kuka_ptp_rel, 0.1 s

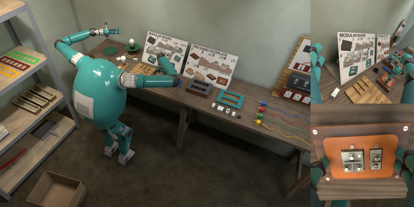R joints 69 66 -49 108 78 -92 141, 475 -254 866, 4 -1 -100, 6 -100 1, 105, tips 0 -63 145, 12 59 147, -12 59 147. L joints 35 88 -8 118 133 -17 71, 533 213 1163, 64 -76 -7, -70 -62 35, 126, tips 0 75 145, 12 -74 147, -12 -74 147. Torso joints 446. Base. Camera -862 -991 2171, 58 35 -73, 51 -86 0

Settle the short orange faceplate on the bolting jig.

R: PTP_REL {A1 -0.21, A2 0.13, A3 0.33, A4 -0.36, A5 0.59, A6 0.23, A7 -0.14}
R: GRIP(90.6)
